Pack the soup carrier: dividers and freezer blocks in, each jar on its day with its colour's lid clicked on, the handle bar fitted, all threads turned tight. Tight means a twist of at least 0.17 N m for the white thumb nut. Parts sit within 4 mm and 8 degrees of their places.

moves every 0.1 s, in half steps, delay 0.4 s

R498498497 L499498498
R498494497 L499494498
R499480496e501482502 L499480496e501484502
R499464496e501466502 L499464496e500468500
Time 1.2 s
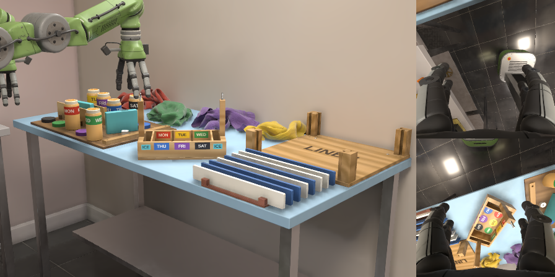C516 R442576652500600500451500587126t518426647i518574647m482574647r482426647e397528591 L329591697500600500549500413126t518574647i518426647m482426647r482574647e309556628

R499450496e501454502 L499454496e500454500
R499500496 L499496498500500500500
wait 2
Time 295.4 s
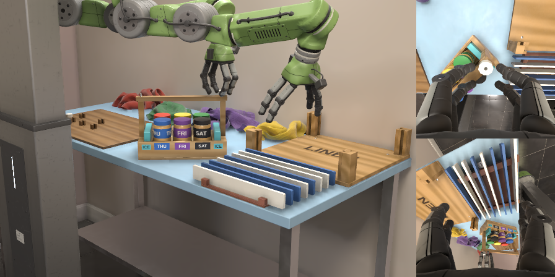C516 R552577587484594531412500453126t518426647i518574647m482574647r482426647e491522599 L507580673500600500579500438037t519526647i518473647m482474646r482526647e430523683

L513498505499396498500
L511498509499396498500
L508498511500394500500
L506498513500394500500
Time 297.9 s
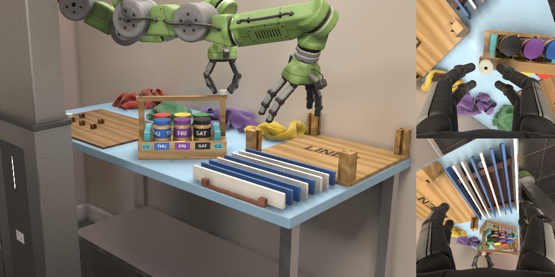C516 R552577587484594531412500453126t518426647i518574647m482574647r482426647e491522599 L510580681500600500401500490037t519526647i518473647m482474646r482526647e434534686

Lt500498499i500502499m500501500r500499500
Lt500495498i500507497m500506498r500494498
Lt500491497i500513496m500511496r500488496
L496498501t500488496i500518494m500516494r500484494
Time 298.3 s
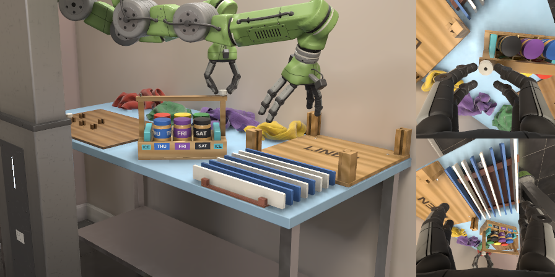C516 R552577587484594531412500453126t518426647i518574647m482574647r482426647e491522599 L510581681500600500400500490026t519521647i518479647m482478646r482522647e433534686

L496498501500504500500m500512496
L500498500500522500500t500488496
L503498500500544500500t499491497i500515495m500501500r500499500
L506498498500570500500t499493498i500511497m500497502r500503502
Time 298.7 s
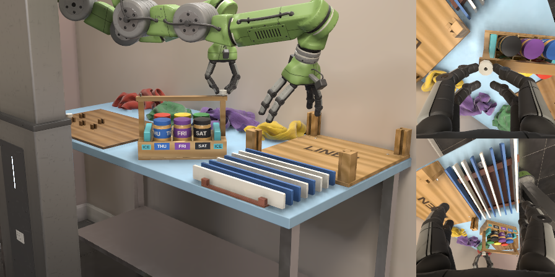C516 R552577587484594531412500453126t518426647i518574647m482574647r482426647e491522599 L510581681500600500400500490020t519518646i518482646m482489643r482511643e433534686

L509498496500590500500t500495499i500509498m500494503r500505503
L510498493500600500500t500496499i500507498m500493503r500507503
L509498491500602500500t500497499i500505498m500493502r500507502
L506498488500604500500i500504498m500494501r500506501
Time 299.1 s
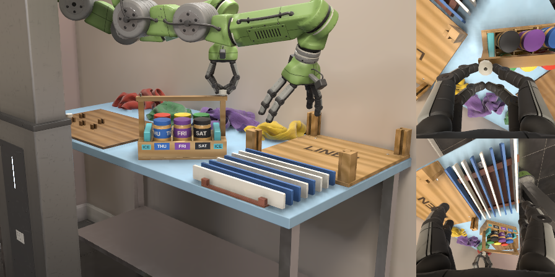C516 R552577587484594531412500453126t518426647i518574647m482574647r482426647e491522599 L511581681500600500402500522020t518517646i518481646m482493642r482507642e435532686

L505498487500604497500t500498499i500503499m500496501r500504501
L501498484499602498500m500497501r500503501
L498498484500602500500t500495498i500507498m500503499r500498499
L496498483500602500500t500491497i500512496m500508497r500492497
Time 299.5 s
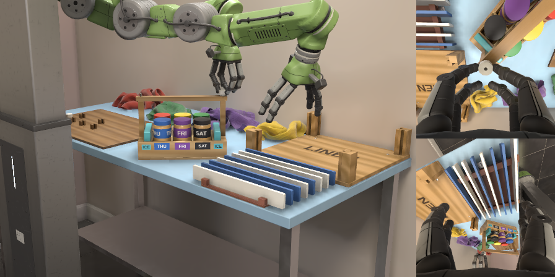C516 R552577587484594531412500453126t518426647i518574647m482574647r482426647e491522599 L514581679499600500444500583021t518518647i518481646m482485645r482515645e437528685

L494498485500602500500t500489496i500515495m500511496r500489496
L490498485500602500500e495486493
L487498485499602498500t500490497i500513496m500503499r500497499
L485498489499602498500t500493498i499510497m500497501r500503501
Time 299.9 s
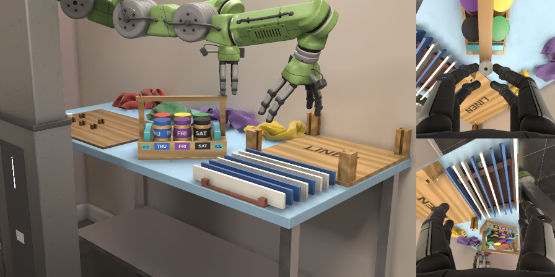C516 R552577587484594531412500453126t518426647i518574647m482574647r482426647e491522599 L514581676500600500508500600021t518519646i518481646m482484645r482516645e438527684

L483498490500602500500t500494498i499507498m500494502r500506502
L481498494500604500500t500495499i499505499m500493503r500507503
L480498497500604500500t500496499i499504499m500494503r500506503
L480498499500602500500t500497499i499503499m500495502r500505502
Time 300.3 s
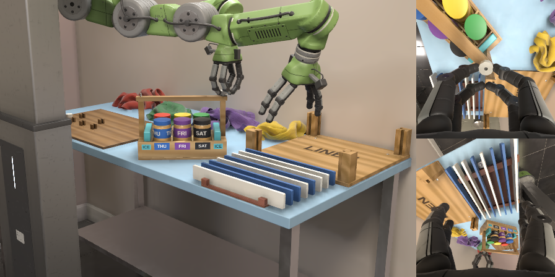C516 R552577587484594531412500453126t518426647i518574647m482574647r482426647e491522599 L513581673500600500581500559020t519518646i518482646m482492642r482508642e435525682

L480498502500602500500i499503499
L482498506500602500500i499503499m500497500r500503500
L483498507500602500500t500497499i499502499
L485498510500602500500i499503499r500501500
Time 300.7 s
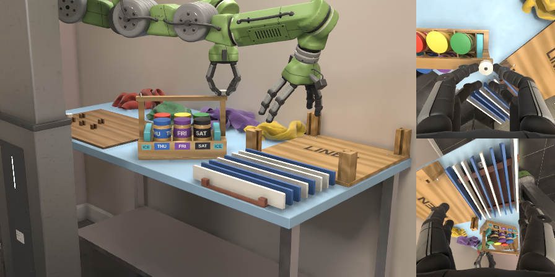C516 R552577587484594531412500453126t518426647i518574647m482574647r482426647e491522599 L509581672500600500599500485022t519519647i518481647m482485646r482515645e432525682

L486498512500602500500t500495498i499507498m500503499r500497499
L489498515500602500500t500492497i499512496m500508497r500492497
L492498516500602500500t500491497i499513496m500509497r500491497
L494498516500604500500
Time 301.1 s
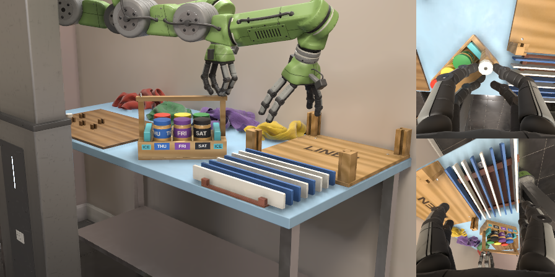C516 R552577587484594531412500453126t518426647i518574647m482574647r482426647e491522599 L506581674500600500561500421022t519519647i518481647m482482646r482518646e430524683

L498498514499600498500i499511497m500502500r500498500
L499498513499580498500t499494498i499508497m500497501r500503501
L500498510502558499500t500497499i500506498e507480503
L498498504502532499500t500499499i500502499m500499500r500501500
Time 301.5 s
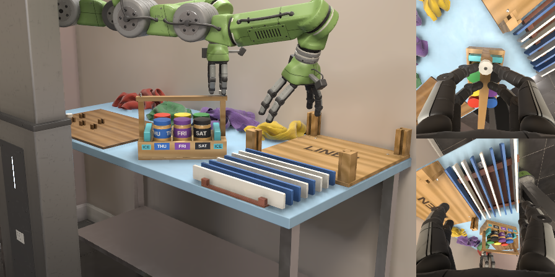C516 R552577587484594531412500453126t518426647i518574647m482574647r482426647e491522599 L505581677500600500499500400020t519518646i518482647m482489643r482511643e428522684

Lt501500500i500499500m500501499r500499499
Lt500501500i500499500m500501499r500499499
L497498500500500500500t500502500i500499500m500499500r500501500
Lt500503500i500498500m500498500r500502500
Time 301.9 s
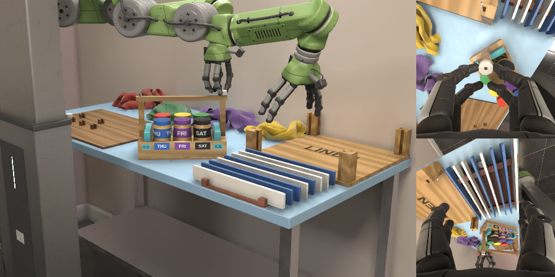C516 R552577587484594531412500453126t518426647i518574647m482574647r482426647e491522599 L506581679500600500446500416022t519518647i518481647m482488644r482512644e428518685

Lt500506500i500495500m500493501r500508501
L496498501i500495500m500489502r500511502
Lt499504500m500489503r500511503
Lm500492503r500508503
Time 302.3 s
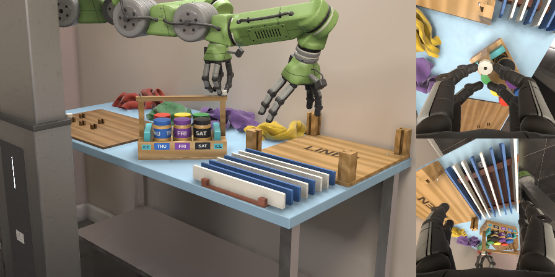C516 R551577587484594531412500453126t518426647i518574647m482574647r482426647e491522599 L506581679500600500446500416025t519520647i518479647m482488643r482511643e428518685

L497498500500496500500m500495502r500505502
L495498496500478500500
L493498493500456500500m500498500r500502500
L492500489500428500500
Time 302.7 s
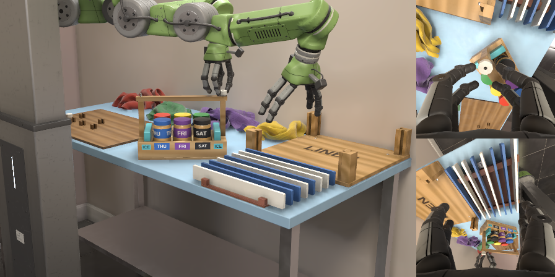C516 R552577587484594531412500453126t518426647i518574647m482574647r482426647e491522599 L506581679500600500446500416035t519525647i518474647m482478645r482522645e428518685

L494498485500406500500
L497498485500398500500
L500498486500396500500
L502498486500394500500
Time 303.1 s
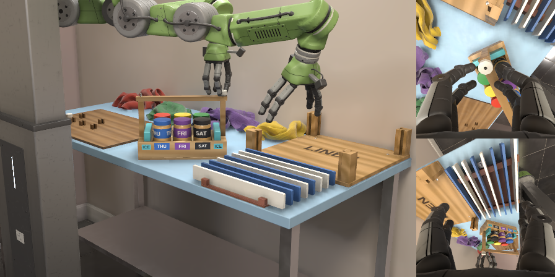C516 R552577587484594531412500453126t518426647i518574647m482574647r482426647e491522599 L506581678500600500467500406036t518526647i518474647m482475647r482526647e428519685

L505498487500394500500
L508498487499396498500
L510500490502396499500
L511498495500396500500
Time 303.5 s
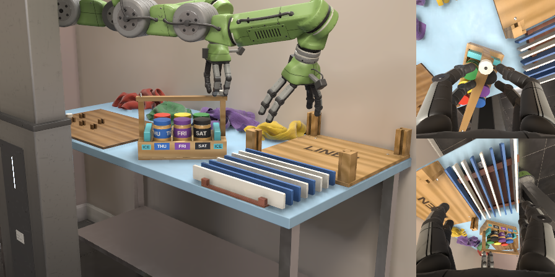C516 R552577587484594531412500453126t518426647i518574647m482574647r482426647e491522599 L506581675500600500551500414036t518526647i518474647m482474646r482526646e429523683

L512498496499396498500
L513498501500394500500
L512498504500396500500
L512498506500396500500
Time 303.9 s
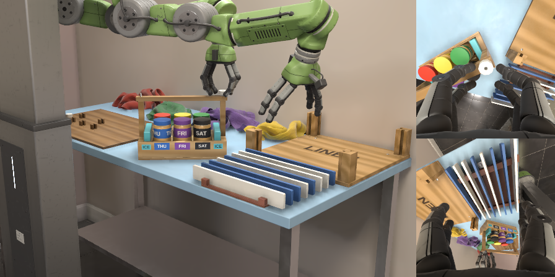C516 R552577587484594531412500453126t518426647i518574647m482574647r482426647e491522599 L509581672500600500597500474036t518526647i518474647m482474646r482526646e432524682

L509500509500394500500
L508496511502394499500
L505498514502396499500
L502498513499396498500
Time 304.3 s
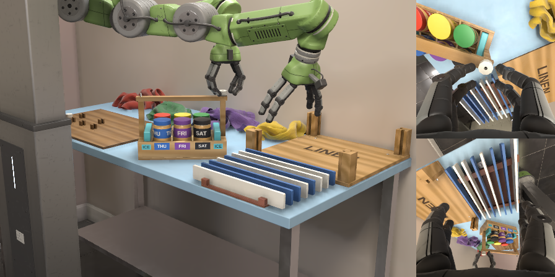C516 R552577587484594531412500453126t518426647i518574647m482574647r482426647e491522599 L512581673500600500591500541036t518526647i518474647m482474646r482526646e435525682

L499498516499396498500
L497496517500396500500
L494498516500396500500
L490500514500396500500
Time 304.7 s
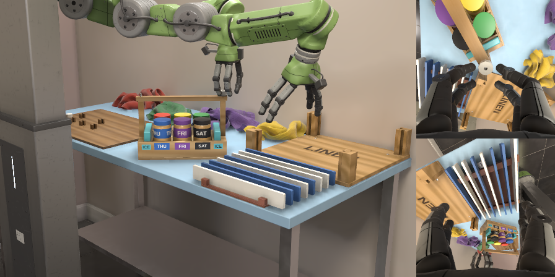C516 R552577587484594531412500453126t518426647i518574647m482574647r482426647e491522599 L514581676500600500525500597036t518526647i518474647m482474646r482526646e437526683

L488500514500396500500
L484498512500394500500
L483498510500394500500
L480498507500396500500
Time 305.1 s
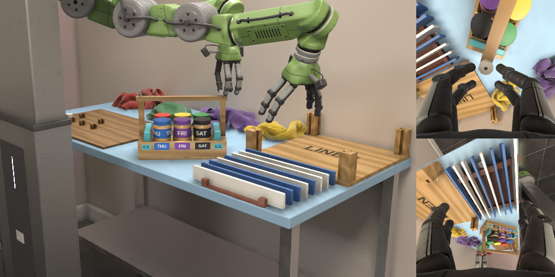C516 R552577587484594531412500453126t518426647i518574647m482574647r482426647e491522599 L514581679500600500458500591036t518526647i518474647m482474646r482526646e437527684

L481498504500400500500
L484498502500418500500
L488498501500440500500
L492498499500468500500
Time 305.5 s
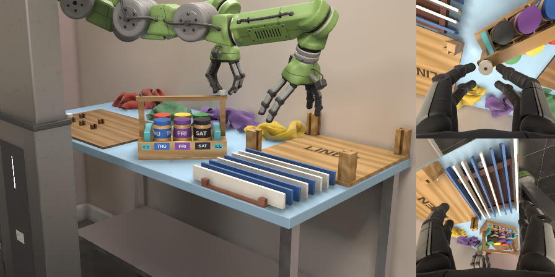C516 R552577587484594531412500453126t518426647i518574647m482574647r482426647e491522599 L511581681500600500403500525036t518526647i518474647m482474646r482526646e435532686

L494498499
hold
hold
hold
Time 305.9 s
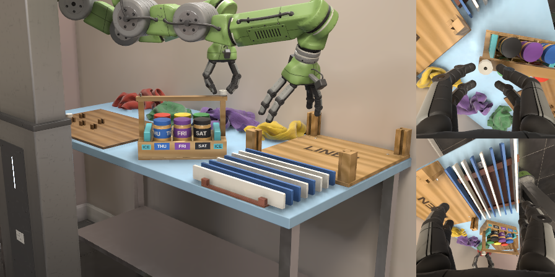C516 R552577587484594531412500453126t518426647i518574647m482574647r482426647e491522599 L509581681500600500402500480036t518526647i518474647m482474646r482526646e433534686

L497500500t500497500i500504500m500503500r500497500
Lt500495500i500506500m500505500r500495500
Lt500495500
Lt500495500i500505500m500505500r500495500
Lt500499500i500503499m500501500r500499500
L496498501t500495498i500508497m500507498r500493498
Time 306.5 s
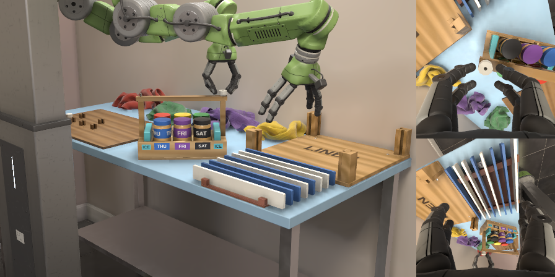C516 R552577587484594531412500453126t518426647i518574647m482574647r482426647e491522599 L509581681500600500402500479033t518524647i518475647m482475646r482525646e433534686

L496498501500502500500t500492497i500513495m500512496r500488496
L498498501500522500500t500489496i500518493m500516494r500484494
L503496500500546500500
L507496500499572498500t500490497i500518494
L510496497499594498500i500516494m500502500r500498500
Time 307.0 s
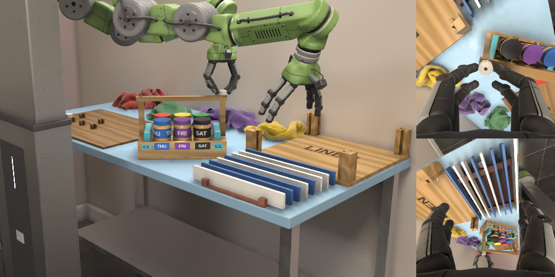C516 R552577587484594531412500453126t518426647i518574647m482574647r482426647e491522599 L509581681500600500402500479023t518519646i518480647m482480646r482520646e433534686

L511496495500604500500t500492498i500514496m500500501r500500501
L510498490502604499500t500494498i500511497m500497502r500503502
L508496487499604498500t500496498i500509497m500495502r500505502
L505496487500606500500t500496499i500507498m500494502r500506502
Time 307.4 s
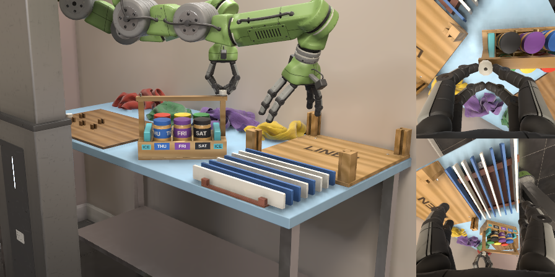C516 R552577587484594531412500453126t518426647i518574647m482574647r482426647e491522599 L510581681500600500401500511020t518518646i518482646m482493641r482507641e434532686

L502498486500606500500t500497499i500505498m500494502r500506502
L498498484500604500500t500498500i500504499m500495502r500505502
L496498483499604498500i500503499m500496501r500504501
L494498485499606498500t500497499i500504499
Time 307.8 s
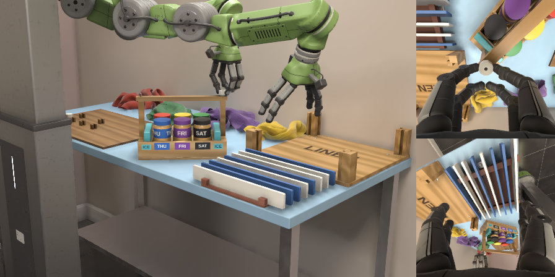C516 R552577587484594531412500453126t518426647i518574647m482574647r482426647e491522599 L514581679500600500445500584021t518519646i518482647m482490644r482510644e437528684

L490498485500606500500
L488498486502604499500
L485498489500604500500t500495498i500507497m500503499r500497499
L483498490500606500500t500493498i500510497m500506499r500494499e491488494
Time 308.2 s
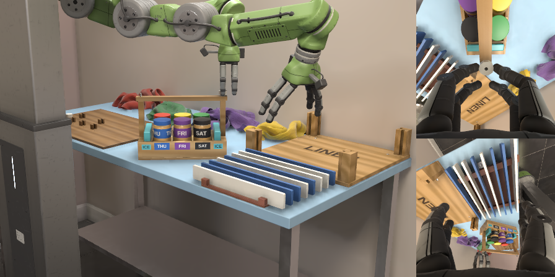C516 R552577587484594531412500453126t518426647i518574647m482574647r482426647e491522599 L514581676500600500521500598022t518520647i518481647m482484645r482516645e437526683

L481498494500606500500t500492497i500511496m500507498r500493498
L479496495500604500500i500511496
L480498499500604500500t500494498i500509497m500501499r500499499
L480498502500606500500t500495499i500506498m500497501r500503501
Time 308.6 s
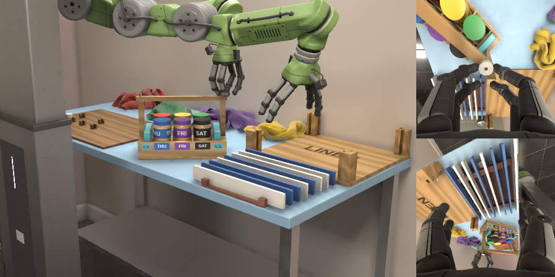C516 R552577587484594531412500453126t518426647i518574647m482574647r482426647e491522599 L512581673500600500584500554021t518519646i518482647m482485645r482515645e435525682

L481498504500604500500t500497499i500505499m500495502r500505502
L483498507500604500500t500497499i500504499m500494502r500506502
L484498512500606500500t500498499i500503499
L486498512500606500500m500497501r500503501
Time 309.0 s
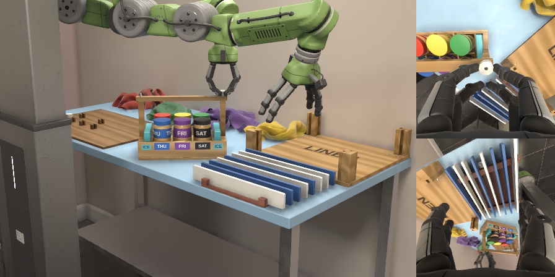C516 R552577587484594531412500453126t518426647i518574647m482574647r482426647e491522599 L509581672500600500599500489021t519519646i518482646m482490644r482510644e432525682

L490498514500604500500
L492498516500606500500t500495499i500507498m500503499r500497499
L494498516500606500500t500493498i500510497m500506498r500494498
L499498516500602500500i500511497
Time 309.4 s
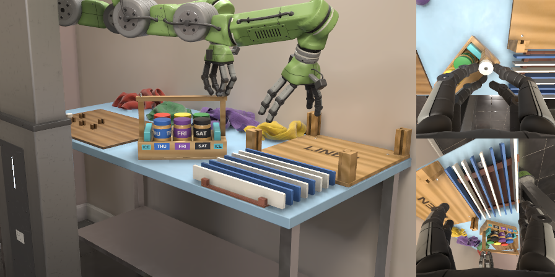C516 R552577587484594531412500453126t518426647i518574647m482574647r482426647e491522599 L506581674500600500562500421022t519519647i518481647m482485645r482515645e429524683

L501498512500582500500i500510497m500503499r500497499
L499496508500560500500t500496499i500507498m500499500r500501500
L498498504500532497500t500499499i500502499
L498498501500510497500t500501500i500499500
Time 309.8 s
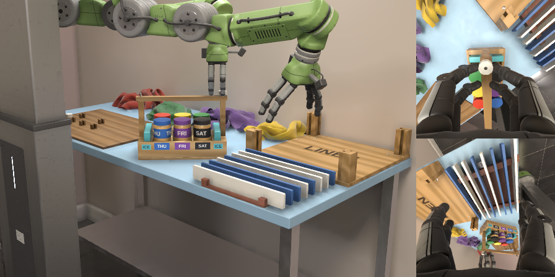C516 R552577587484594531412500453126t518426647i518574647m482574647r482426647e491522599 L505581678500600500479500402021t519518646i518481647m482487645r482513645e428520685

L496498501500502500500t500501500i500498500m500498500r500502500
Lt500502500i500498500m500497500r500503500
L497498500t500502500i500498500m500496501r500504501
Lt500505500i500495500m500492501r500508501
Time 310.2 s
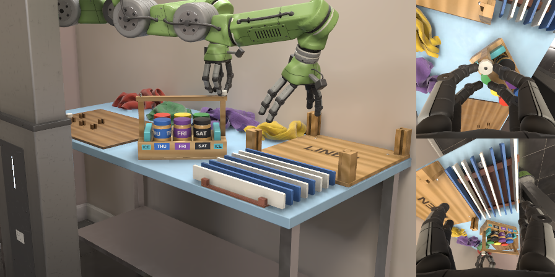C516 R552577587484594531412500453126t518426647i518574647m482574647r482426647e491522599 L506581679500600500445500417022t519519647i518481647m482488644r482512644e428519685

Lt500505500i500495500m500491502r500509502
Lm500492501r500508501
Lm500494501r500506501
hold
